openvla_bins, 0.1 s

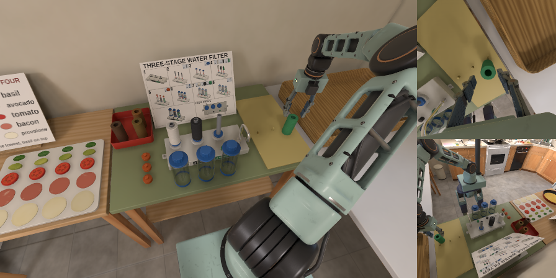R 367 -115 823, 0 62 78, 100 7 -5, 61. Base. Head -15 52. Camera 715, 0 -62 -78

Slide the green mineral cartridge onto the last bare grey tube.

128 134 136 128 128 128 112 128 128 128 128 128
